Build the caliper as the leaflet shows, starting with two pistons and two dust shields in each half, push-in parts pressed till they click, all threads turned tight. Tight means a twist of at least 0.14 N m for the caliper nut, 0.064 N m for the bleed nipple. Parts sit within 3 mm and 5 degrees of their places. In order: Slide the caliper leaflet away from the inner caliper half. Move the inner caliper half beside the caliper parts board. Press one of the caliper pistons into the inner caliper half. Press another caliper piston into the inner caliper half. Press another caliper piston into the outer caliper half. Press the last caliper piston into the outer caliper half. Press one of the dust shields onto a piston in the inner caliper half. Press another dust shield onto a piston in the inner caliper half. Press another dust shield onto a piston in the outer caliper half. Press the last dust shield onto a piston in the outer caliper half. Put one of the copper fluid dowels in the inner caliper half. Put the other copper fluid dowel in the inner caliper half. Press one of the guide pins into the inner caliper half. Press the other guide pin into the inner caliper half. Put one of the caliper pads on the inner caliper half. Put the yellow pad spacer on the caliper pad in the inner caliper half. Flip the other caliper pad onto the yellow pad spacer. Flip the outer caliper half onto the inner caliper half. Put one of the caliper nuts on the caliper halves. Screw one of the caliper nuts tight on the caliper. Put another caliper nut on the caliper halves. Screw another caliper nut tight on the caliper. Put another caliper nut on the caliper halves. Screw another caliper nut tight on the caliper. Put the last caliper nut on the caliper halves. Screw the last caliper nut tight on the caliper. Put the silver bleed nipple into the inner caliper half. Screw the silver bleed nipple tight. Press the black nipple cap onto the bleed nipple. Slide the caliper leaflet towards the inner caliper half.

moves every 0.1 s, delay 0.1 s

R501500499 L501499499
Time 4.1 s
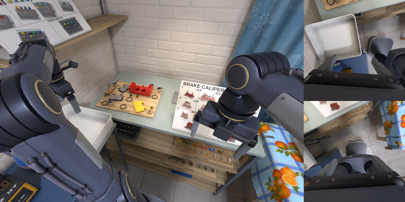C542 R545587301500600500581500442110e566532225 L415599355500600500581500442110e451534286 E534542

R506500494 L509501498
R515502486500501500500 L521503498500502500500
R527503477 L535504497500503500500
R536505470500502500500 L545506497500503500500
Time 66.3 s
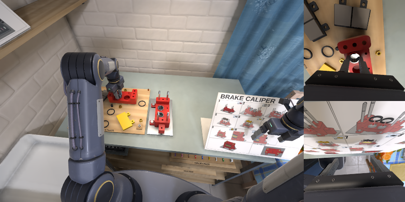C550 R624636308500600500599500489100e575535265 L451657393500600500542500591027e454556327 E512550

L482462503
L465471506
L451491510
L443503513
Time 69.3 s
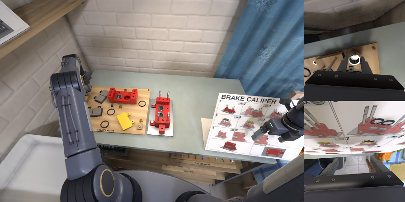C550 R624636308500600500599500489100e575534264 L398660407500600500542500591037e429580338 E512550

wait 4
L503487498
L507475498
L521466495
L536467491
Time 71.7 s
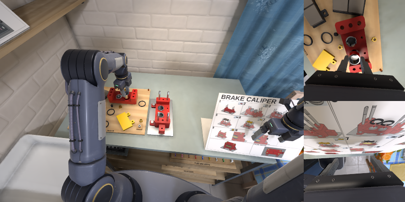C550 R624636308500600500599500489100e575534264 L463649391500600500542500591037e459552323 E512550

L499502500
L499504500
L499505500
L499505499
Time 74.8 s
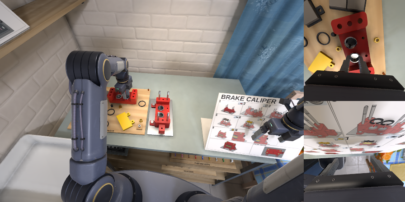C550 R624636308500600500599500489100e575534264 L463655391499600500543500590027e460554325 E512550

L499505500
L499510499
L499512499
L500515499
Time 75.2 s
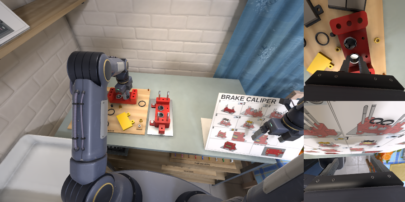C550 R624636308500600500599500489100e575534264 L463657392500600500543500591027e460555326 E512550

hold
L500516499
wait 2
L500518499
L500520499
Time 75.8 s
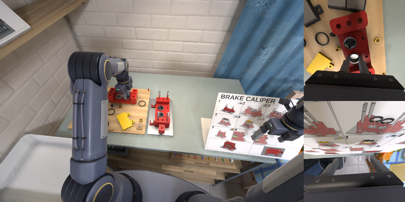C550 R624637308500600500599500489100e575535266 L463657392500600500543500590026e460555327 E512550

hold
hold
L500511499
L500499498500501500534
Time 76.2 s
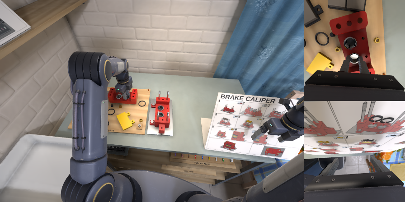C550 R624636308500600500599500489100e575535265 L463657392500600500543500590026e460555327 E512550

L502482498500503500500
L507465497500506500500
L521467493500510500500
L537482489500513500500
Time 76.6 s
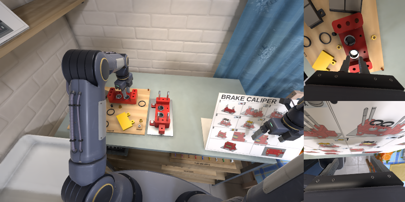C550 R624636308500600500599500489100e575534264 L469646390500600500552500585044e460551321 E512550

L547496487500514500500
L546503487500514500500
L534516490500513499500
L521530493500510499500
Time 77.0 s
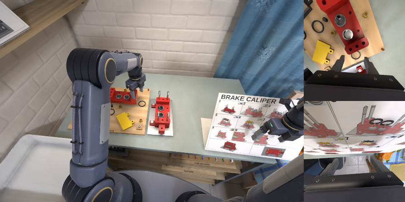C550 R624636308500600500599500489100e575534264 L486650385500600500567500574060e466550320 E512550

L509533497500506500500
L503525498500504500500
L500513499
hold
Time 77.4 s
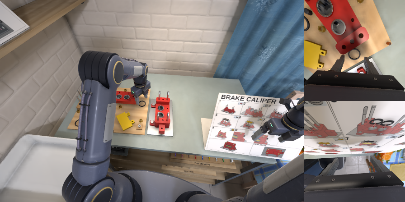C550 R624636308500600500599500489100e575534264 L487659384500600500571500570060e469554323 E512550

hold
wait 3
L498500499
hold
hold
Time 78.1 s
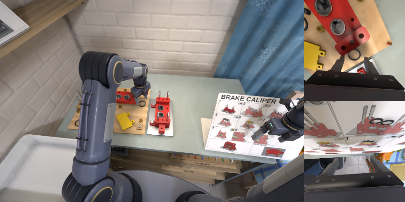C550 R624636308500600500599500489100e575534264 L487659384500600500571500571060e468554323 E512550

L499499500
hold
L499501499
L499507499
L500513499
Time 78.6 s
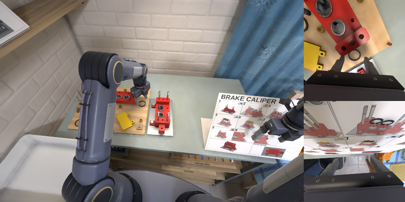C550 R624636308500600500599500489100e575534264 L487659384500600500571500571060e468555324 E512550

L500517499
L500516499
L499509499
hold
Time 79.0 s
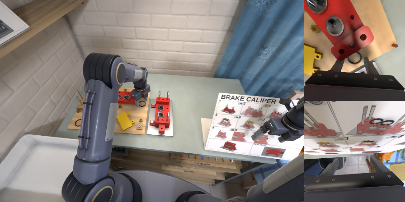C550 R624636308500600500599500489100e575534264 L487666384500600500571500571060e470557326 E512550

hold
L500499499500500500460
L500500500500500500460
L500500500500500500460
L499499499
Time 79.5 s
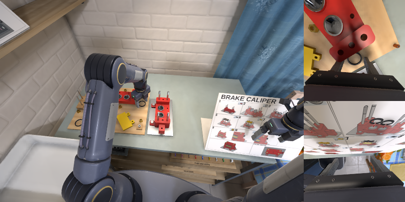C550 R624636308500600500599500489100e575534264 L487666384500600500571500571060e470558327 E512550

L499499499501500500460
L499499499501500500460
L499499499500500500490
L499499499500500500490
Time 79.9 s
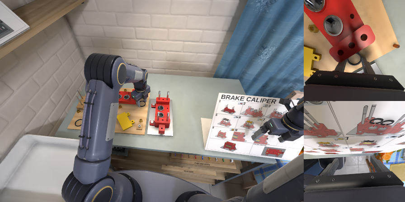C550 R624636308500600500599500489100e575534264 L487666384500600500571500571046e470557326 E512550

L500500499500500500490
hold
hold
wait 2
L499488500500503500500
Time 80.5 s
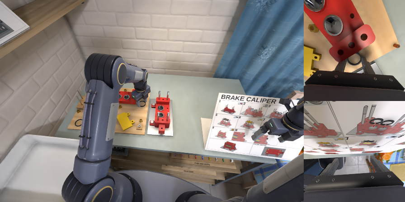C550 R624636308500600500599500489100e575534264 L487666384500600500571500571046e470557326 E512550

L499476500500506500500
L500461499500510499500
L500453499500513500500
L501447499500515500500
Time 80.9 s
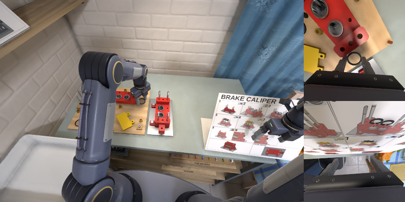C550 R624636308500600500599500489100e575534264 L487655384500600500578500563046e466551321 E512550

L504447497500518500500
L514455491500524500500
L524463486500531500500
L532477481500534500500
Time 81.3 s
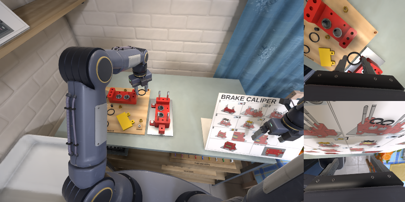C550 R624636308500600500599500489100e575534264 L492634381500600501595500531046e463545315 E512550

L537488479500535500500
L538497478500535500500
L539501478499535500500
L534513480499534500500
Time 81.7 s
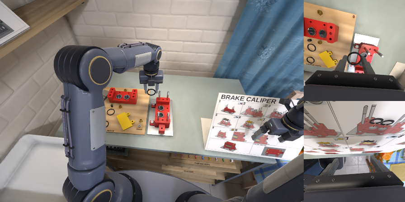C550 R624636308500600500599500489100e575534264 L506631374500600501599500487046e465544312 E512550

L527526484500531500500
L516541490500524500500
L505545496500516500500
L500541499500511499500
